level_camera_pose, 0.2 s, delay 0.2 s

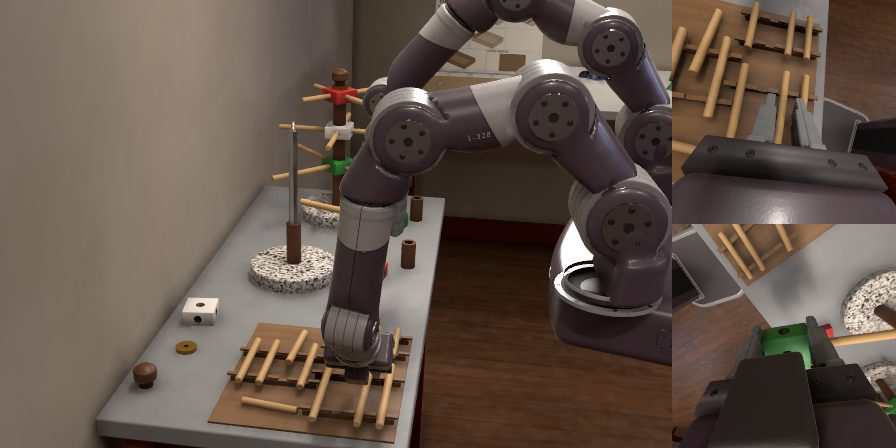R 85 576 1409, 0 100 0, -87 0 50, 57. L 55 709 1153, 13 71 69, 98 -1 -18, 24. Base. Camera 763, 0 38 93, 100 -1 0
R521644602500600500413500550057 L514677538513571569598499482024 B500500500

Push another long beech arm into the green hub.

R521644602500600500414500550047 L514678538513571569598499483024
